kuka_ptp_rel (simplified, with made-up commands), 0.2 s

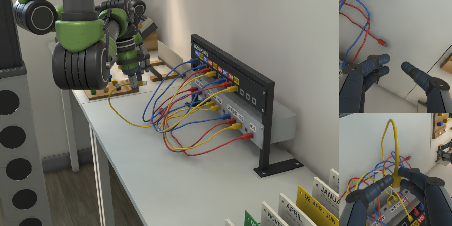R joints -62 -19 119 -10 -106 -11, 254 51 1008, 30 46 -84, 20 83 53, 7, tips 0 -11 144, 12 12 146, -12 13 146. L joints 19 -18 109 -23 -85 -89, 354 314 946, 18 -25 -95, -26 92 -30, 19, tips 0 18 145, 12 -17 146, -12 -17 147. Torso joints 834. Base. Camera -114 -1194 1527, 32 84 -43, 93 -37 -3

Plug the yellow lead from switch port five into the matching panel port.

R: PTP_REL {A1 1.68, A2 6.25, A3 -4.56, A4 -4.53, A5 -0.16, A6 -10.13}
R: GRIP(0.0)
R: SET_thumb({thumb_x 0.0, thumb_y -5.5, thumb_z 2.8})
R: SET_index({index_x 0.0, index_y 5.0, index_z 2.1})
R: SET_middle({middle_x 0.0, middle_y 4.1, middle_z 2.0})
L: GRIP(19.1)
